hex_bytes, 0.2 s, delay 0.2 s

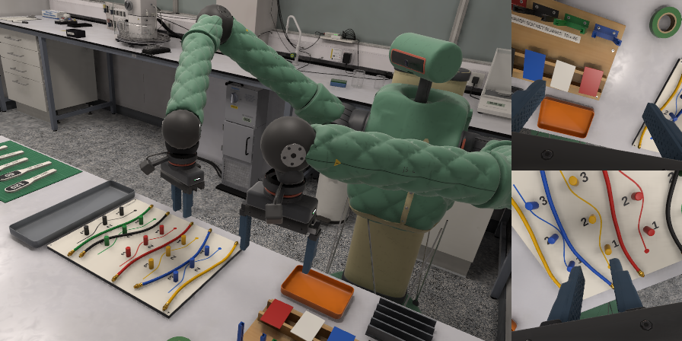R -137 531 846, 1 100 0, -72 0 69, 30. L 72 439 574, 0 100 0, -90 0 44, 110. Camera 653, 4 44 90, 100 -8 0

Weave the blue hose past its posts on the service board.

94E6BE8367FA80087BBAA803809804800800800000
